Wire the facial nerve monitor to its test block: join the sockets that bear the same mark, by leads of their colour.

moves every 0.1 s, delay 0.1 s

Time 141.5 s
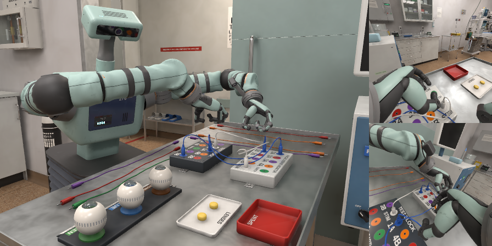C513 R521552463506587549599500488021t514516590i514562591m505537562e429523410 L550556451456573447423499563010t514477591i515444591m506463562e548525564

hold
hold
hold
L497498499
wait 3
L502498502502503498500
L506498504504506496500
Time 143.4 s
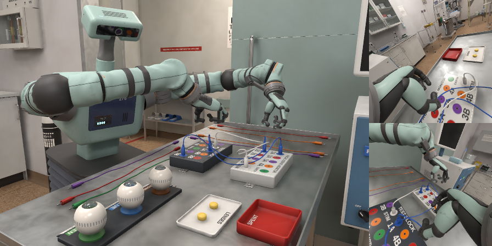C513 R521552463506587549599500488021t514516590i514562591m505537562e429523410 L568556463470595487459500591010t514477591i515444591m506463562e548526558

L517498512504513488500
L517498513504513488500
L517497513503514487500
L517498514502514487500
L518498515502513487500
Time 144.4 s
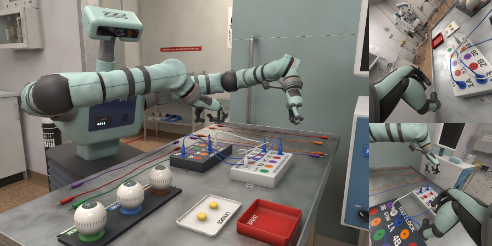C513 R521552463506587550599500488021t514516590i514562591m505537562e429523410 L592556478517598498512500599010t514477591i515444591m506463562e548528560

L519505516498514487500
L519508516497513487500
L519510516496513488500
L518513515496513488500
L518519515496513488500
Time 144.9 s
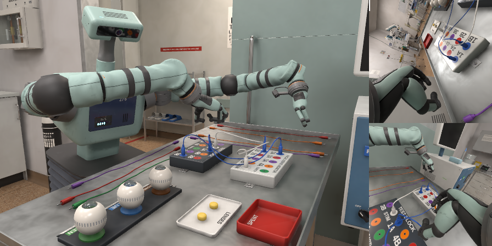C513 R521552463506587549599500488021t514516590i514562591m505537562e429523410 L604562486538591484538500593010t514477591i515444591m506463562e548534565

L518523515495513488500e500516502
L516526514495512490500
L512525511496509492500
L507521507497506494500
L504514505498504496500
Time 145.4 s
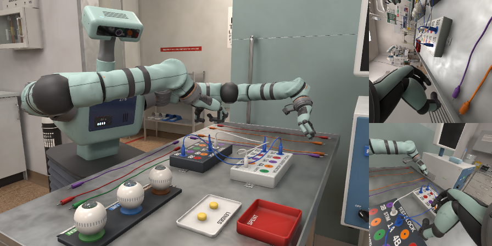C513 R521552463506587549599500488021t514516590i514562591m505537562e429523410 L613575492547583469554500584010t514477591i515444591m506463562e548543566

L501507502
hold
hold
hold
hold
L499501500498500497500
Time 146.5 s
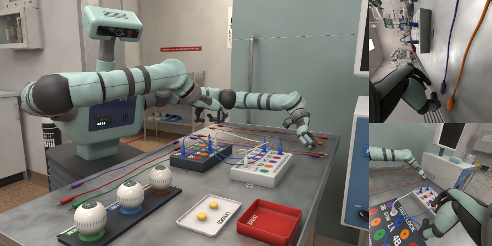C513 R521552463506587549599500488021t514516590i514562591m505537562e429523410 L615583493559572462554500584010t514477591i515444591m506463562e546550573

L499512500497499495500
L498508500
L498503500
hold
Lt501501500
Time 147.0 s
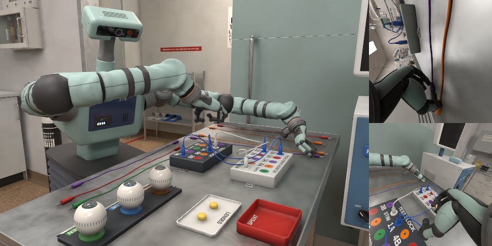C513 R521552463506587549599500488021t514516590i514562591m505537562e429524410 L615588493563567461553500585010t513477590i515444591m506463562e545553574

Lt501499500i500502500
Lt501497499i500503499
Lt502493498i501506498m500500498
Lt502488495i502511495m500500497
Lt503483492i503515492
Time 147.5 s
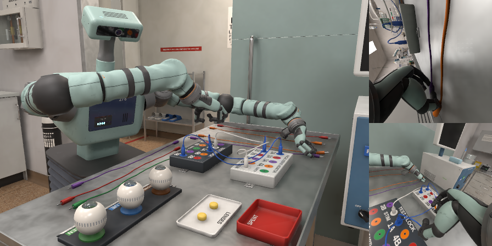C513 R521552463506587549599500488021t514516590i514562591m505537562e429524410 L615589493563567461553500585004t514472589i515449590m506463561e545553574

Lt502485493m500500497
Li503513492
Lt503484492i503515492m500500497
Lt503484490i503516491
Lm500500497
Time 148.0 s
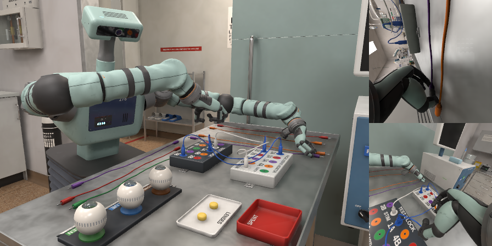C513 R521552463506587549599500488021t514516590i514562591m505537562e429524410 L615588493563567461553500585001t514470590i515450591m506463557e545553574

hold
hold
L498492499501498502500m500499498
L497483498503495505500
L495475497504492507500t502486491i502514491e505476497
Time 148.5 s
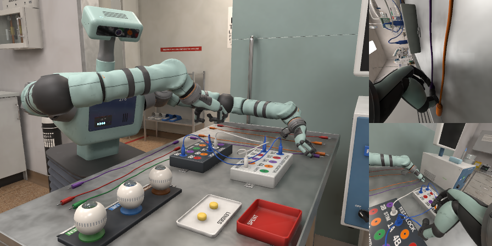C513 R521552463506587549599500488021t514516590i514562591m505537562e429524410 L615586492562570464550500587001t515469590i516450591m506462553e545550574

L492470496505490509500t501490494i501511494m500500499
L490469494505489511500t501493496i501508496
L489470492505488513500t501491495i502509495
L487472492505488513500t501493496i501507496
L486474491504488513500
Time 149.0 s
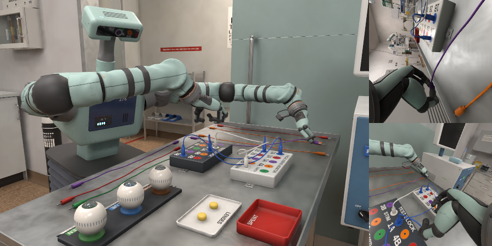C513 R521552463506587549599500488021t514516590i514562591m505537562e429523410 L610571489551585484531500595001t515470590i516450591m506462552e547536571

L485475491503488514500
L484476490502488514500
L484478490502488513500
L483479490502488514500
L483481490501488514500
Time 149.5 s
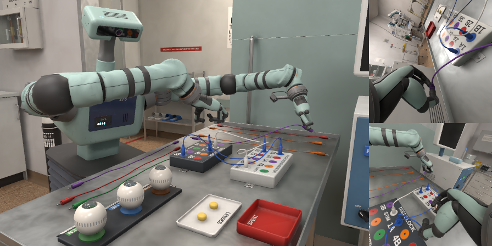C513 R521552463506587549599500488021t514516590i514562591m505537562e429523410 L601560484529596498508500600001t515470590i515450591m506462552e548529565

L483483489500487514500
L483485490499487514500
L482486490498488513500
L482489490498488513500t501490495i502509495
L481490489498488514500t501492496i502507496
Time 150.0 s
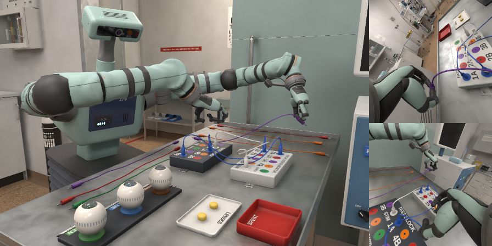C513 R521552463506587549599500488021t514516590i514562591m505537562e429523410 L593553479507600501486500599001t515470590i515450591m506462552e548525561

L480491489497488513500t500493496i501507496
L481493490496488513500
L481494490495488513500t501491495i501509495
L480496490495488513500t501489494i502511494
L479498490494488512500t502487492i503512492e499498505
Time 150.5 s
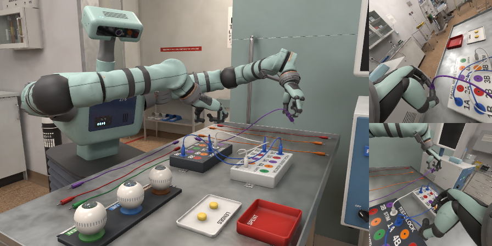C513 R521552463506587549599500488021t514516590i514562591m505537562e429523410 L582550473482598493463500593001t515470590i515450591m506462552e548523561

L479499489494488512500t502485491i503514491
L479500490493488512500t502483490i503515490
L480503491492488512500t502485491i503514491
L481506491492488511500t502484490
L481510491492488511500t501485491
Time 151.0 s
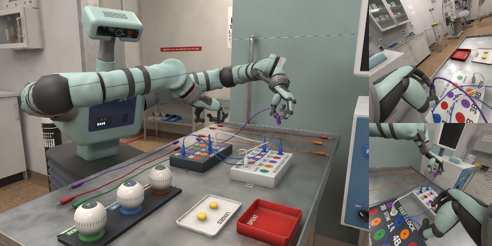C513 R521552463506587549599500488021t514516590i514562591m505537562e429524410 L570552466463588472440500580001t515470590i516450591m506462552e547523567

L482515492491488511500t501490494i502510494
L483520493491488510500t501494496i501507496
L487524495492490508500
L491526497493492506500t501494497
L494522499495494504500
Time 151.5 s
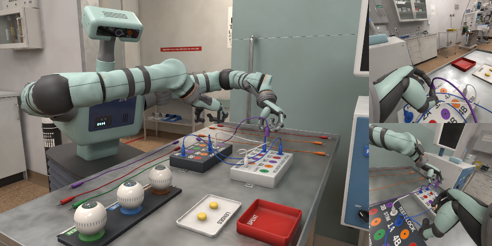C513 R521552463506587550599500488021t514516590i514562591m505537562e429524410 L563562462456576452426500568001t515470590i516450591m506462552e546527572

L496515500497497502500t501492497i501507497
L498508500
hold
hold
hold
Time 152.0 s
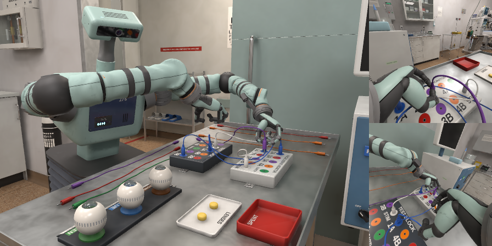C513 R521552463506587549599500488021t514516590i514562591m505537562e429524410 L562569462456573448423500564001t515470590i516450591m506462552e547529572

L495499500
L491501501
L487503502
L486504502
L488505501
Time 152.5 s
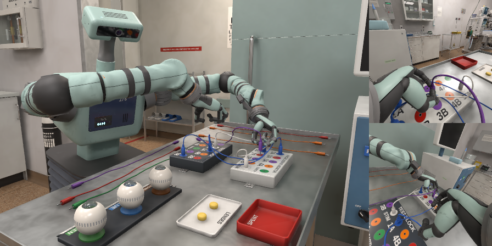C513 R521552463506587550599500488021t514516590i514562591m505537562e429524410 L558570463456573448423500564001t515470590i516450591m506462552e546529573

L492505500
L495505500
L497505500
L498505501
L499504501
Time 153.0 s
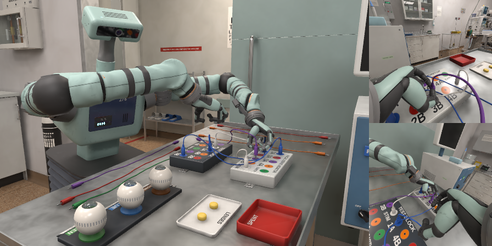C513 R521552463506587549599500488021t514516590i514562591m505537562e429524410 L556574463456573448423500564001t515470590i516450591m506462552e546530574

Lt501490495i501509495
Lt501489494i501510495
Lt501487493i502512494
Lt502485491i503513492
Lt502483490i503515491
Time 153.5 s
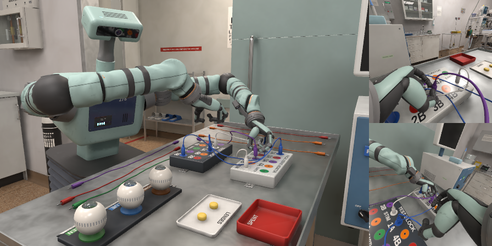C513 R521552463506587550599500488021t514516590i514562591m505537562e429524410 L556575463456573448424500564000t515469590i517451592m506462552e546531573

Lt502482489i502517488
hold
Lt503486491i503513492
Lt500502502i500499503m499501510
Lt500499502i500502502
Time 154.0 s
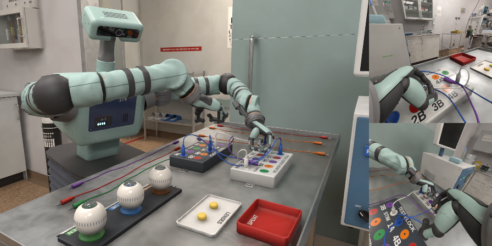C513 R521552463506587549599500488021t514516590i514562591m505537562e429524410 L556575463456573448424500564000t515465589i516456591m505464557e546531573

Lt500498502i500502502m500500508
Lt499496501i500504500
Lt500495500i501505499
Lt500497498i500503498
Lt502489493i502510493m500500499
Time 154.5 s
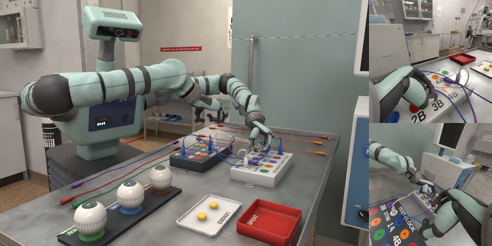C513 R521552463506587549599500488021t514516590i514562591m505537562e429524410 L556575463456573448424500564000t514464592i516456593m506463562e546531573

Lt504483487i504516487m500500497
Lt504480485i504518485
Lm500500497
Lm500500497
Li504518485
Lm500500497
hold
Lm500500498
Lm500500498
Lm500500498
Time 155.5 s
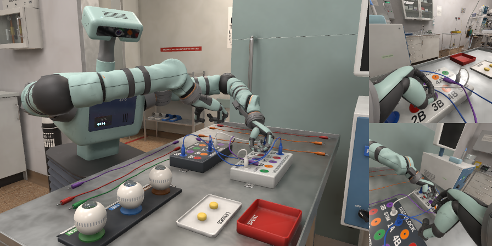C513 R521552463506587549599500488021t514516590i514562591m505537562e429524410 L556575463456573448424500564000t514463591i516457592m506463554e546531573

Lt502491494i502509494m500499498
Lt504481485i504518485m500499499
hold
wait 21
R492491497500502500500t500505500i500495500 L498493500
R486483494500503500500 L498486500e500493498
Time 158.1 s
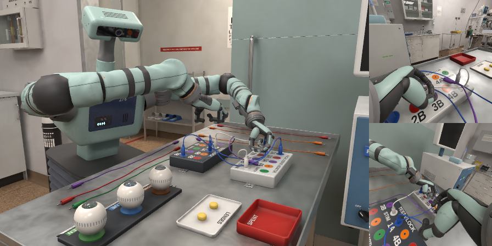C513 R521552463506587550599500487021t514516590i514562591m505537562e428523409 L556575463456573448424500564000t514463591i516457592m506462553e546530574

R488486496i501495500 L497488500
R495494499500501500500
Rt500502500i500498500
L500499500t503488492i503511492
Rt501500500 Lt502491494i502508494m500499498
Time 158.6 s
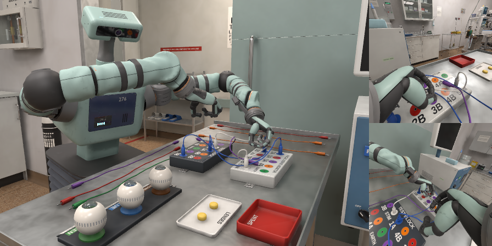C513 R518547461508587549599500484012t514522590i514556591m505536562e426521408 L556572463456573448424500564000t514463591i516457592m506462553e546528574

Rt501503499i501494498m500500499 Lt502494496i502506496
Rt500501500i500500501m499500500 Lt501497497i501503498m500499498
Ri500501500m500500501 Lt500500498i500501499m500501500
R495494498500501500500m500500501 L498494500t500502498i498499499m500501502
R489486496500502500500i500501500 L498488500t500507499i499494500m500501504
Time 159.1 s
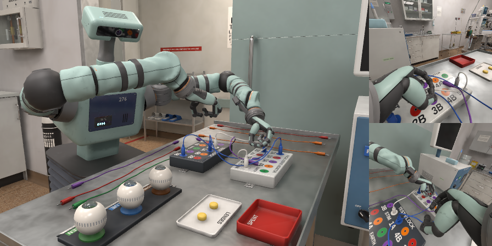C513 R517547461508587549599500484010t514523590i515555591m505536563e425520408 L556571463456573448424500564000t514465590i517456592m506462551e546528574

R481478492500504500500 L498479500t500511500i499489500m500501507
R474472489500505500500 L498471500t500510501i498489501m500503508
R468469486500506500500 L495472500504497497500m500501507
R464469484500507500500 L491478499509494493500i499498500
R461470482500508500500 L490485498512492491500
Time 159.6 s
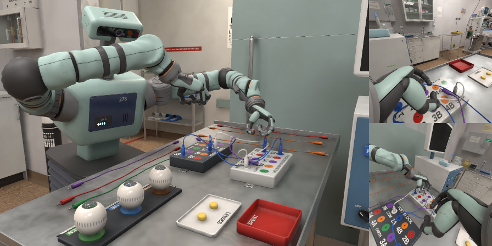C513 R505534455513587548597500475010t514523590i515556591m505536563e411512404 L555560463460577450422500562009t514476590i515444592m506464561e545522573

R460472481500508500500 L490490498513490491500t501500500i500501500
R459474481500509500500 L489493498513490492500
R459476481500509501500 L489494497514490492500t500499500
R458478481500509501500 L488495497515490492500t500498500i500501500
R457480481500509500500 L489496498515490492500
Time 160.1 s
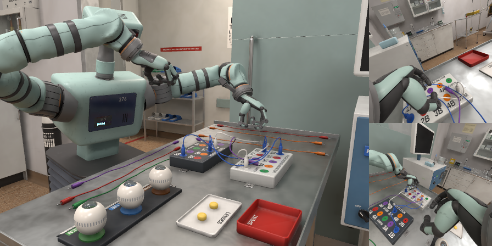C513 R484520445521587545591499459010t514523590i515556591m505536563e387506403 L551556462482592466411500547009t515476590i515445592m506464562e546517561

R456481480500509500500 L489496498515490493500t500499500
R455483479500510501500 L489497498515490494500
R455484480500510501500 L489498498516490494500
R455485480500509501500 L489499497516491495500
R455487479500510501500 L489500497516491496500
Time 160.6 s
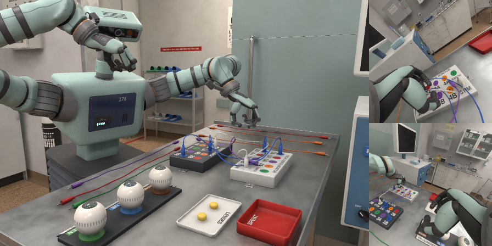C513 R460511434530586541582499442010t514523590i515556591m505536563e360506409 L545556461498600492404500529007t515475591i515446592m506464562e544509542

R456488480500510501500 L489501498516490496500
R460490483500509501500 L490504498516490497500
R466492485500507501500 L490508498516490498500
R475494489500505500500 L491511498514491498500
R483495493500504500500 L493512499512493498500
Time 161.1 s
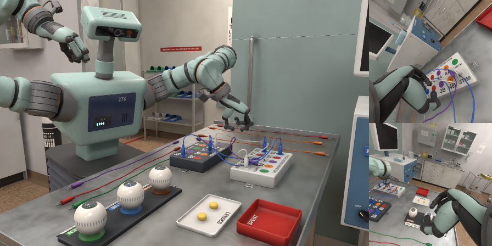C513 R438507424535586536571500430010t514523590i515556591m505536563e341508421 L540559460502598522401500511007t515475591i515446592m506464562e535502523

R491496497 L496512500509495499500
L497511500506496500500
L498507501503498500500
R500499502
hold
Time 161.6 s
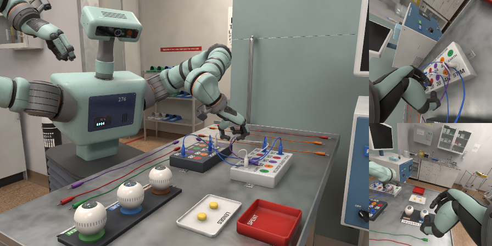C513 R435506422536586535569500428010t514523590i515556591m505536563e339508422 L538565460501594534400500503007t515475591i515446592m506464562e531502516

hold
hold
hold
L501499502
R502498502 L501500503
R502498503
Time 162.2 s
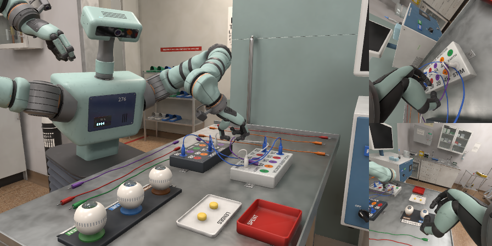C513 R435506422536586535569500428010t514523590i515556591m505536563e340508422 L538565460501594534400500503007t515475591i515446592m506464562e531503516

hold
hold
L500499501
L501503501
L501508501
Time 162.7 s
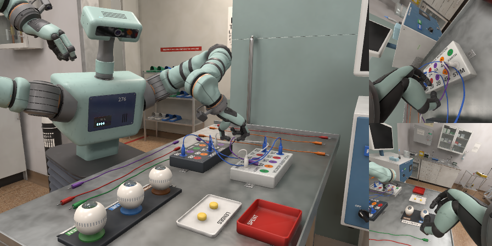C513 R435506422536586535569500428010t514523590i515556591m505536563e340508422 L538566460501594534400500503007t515475591i515446592m506464562e531503516

L501514501500500501500
L501517501
L501517501
L500515501500500500500
L500510501
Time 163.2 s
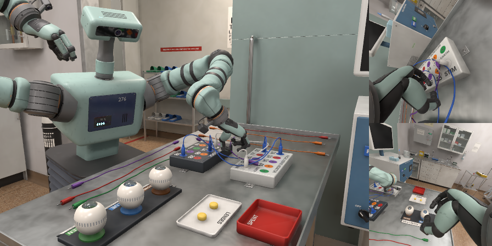C513 R436506422536586535569500428010t514523590i515556591m505536563e340508422 L539575460501594535400499503007t515475591i515446592m506464562e533508514

L500506502
L500503502
hold
hold
Lt500499500i500503500
Lt500496500i500505500
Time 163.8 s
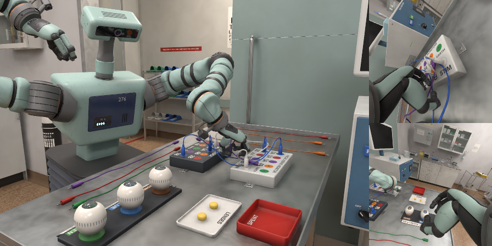C513 R436506422536586535569500428010t514523590i515556591m505536563e340508422 L539577460501594535400500503006t515474591i515447592m506464562e533510514

Li500505500
Li501505500
Lt500498500i501505500
Lt500498500i501505500
Lt500497500i501505499
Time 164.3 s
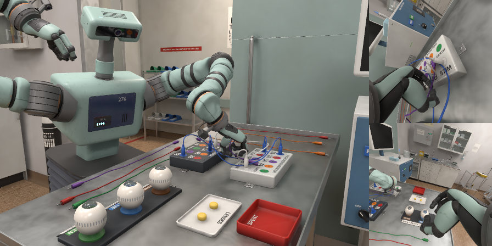C513 R436506422536586535569500428010t514523590i515556591m505536563e340508422 L539577460501594535400500503000t515470591i516455592m506464562e533510514

Lt500496500i501505499
Lt500496500i500505499
Lt500495499i500505498
Lt500496497i500504497
Lt501490494i502509493m500500498
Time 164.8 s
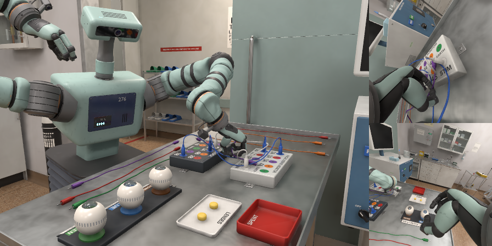C513 R436506422536586535569500428010t514523590i515556591m505536563e340508422 L539577460501594535400500503000t514469592i516457592m506464562e533510514

Lt502484490i503514489m500500497
Lt503484490i504515489
Lm500500497
Lt502486492
Li503513491m500500497
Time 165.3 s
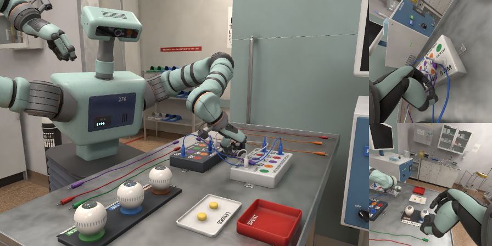C513 R436506422536586535569500428010t514523590i515556591m505536563e340508422 L539577460501594535400500503000t515466590i516459591m506463557e533510514

hold
Lm500500497
L499498501
L496494502m500500498
L493489503m500499498
L491482503500500499500
L491477503
